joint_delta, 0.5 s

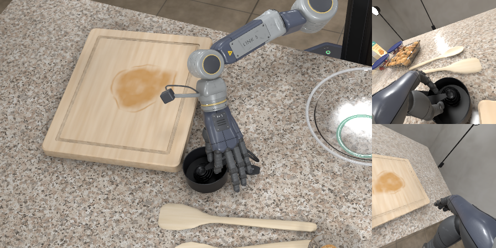R joints 7 100 -65 68 57 -97 53, 592 2 256, 0 0 -100, 100 0 0, 96, tips 15 -12 123, 21 106 124, 4 106 125, -13 107 122, -28 104 102. L joints 28 83 -64 16 24 -75 84, 674 546 47, 13 6 -99, 1 -100 -6, 57, tips 21 -30 124, 22 -66 126, 4 -139 114, -16 -134 108, -36 -120 90. Torso joints 548. Camera 905 1315 1264, -14 -59 -80, -93 36 -11

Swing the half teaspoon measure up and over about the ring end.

L499501500499500500500493t499495499i499505500r500500500l500500500
